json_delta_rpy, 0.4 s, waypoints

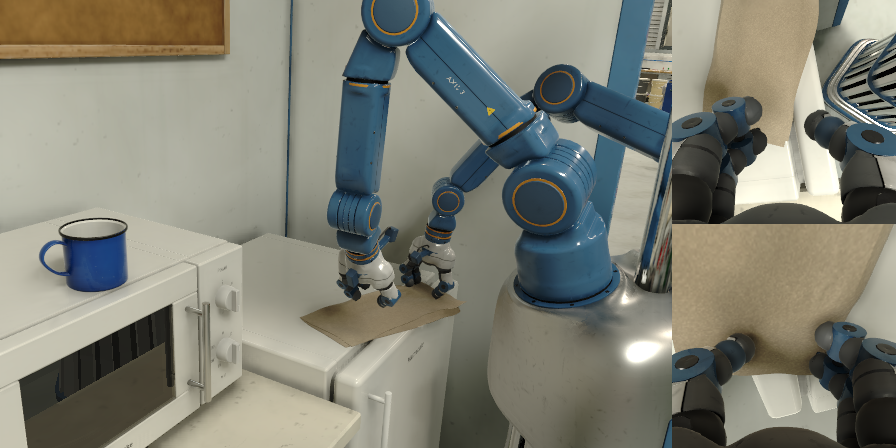R 461 148 875, 12 8 -99, 84 52 15, 44, tips 0 -34 116, 15 32 117, -15 33 117. L 260 356 960, 41 -32 -85, -79 -60 -15, 30, tips 0 27 115, 15 -26 118, -15 -25 117. Camera -715 722 1426, 91 -27 -31, -27 -96 5

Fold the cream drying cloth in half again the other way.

{"right": {"position": {"x": -3.7, "y": -2.8, "z": 11.0}, "rotation": {"roll": 0.7, "pitch": -1.2, "yaw": -0.1}, "grip": 0.43, "thumb": {"thumb_x": 0.0, "thumb_y": -5.0, "thumb_z": 0.4}, "index": {"index_x": 0.0, "index_y": 0.2, "index_z": 0.0}, "middle": {"middle_x": 0.0, "middle_y": -0.4, "middle_z": -0.1}}, "left": {"position": {"x": 0.2, "y": 0.0, "z": 0.0}, "grip": 0.27, "thumb": {"thumb_x": 0.0, "thumb_y": 0.7, "thumb_z": 0.0}, "index": {"index_x": 0.0, "index_y": -0.2, "index_z": -0.6}, "middle": {"middle_x": 0.0, "middle_y": 0.1, "middle_z": -0.1}}}
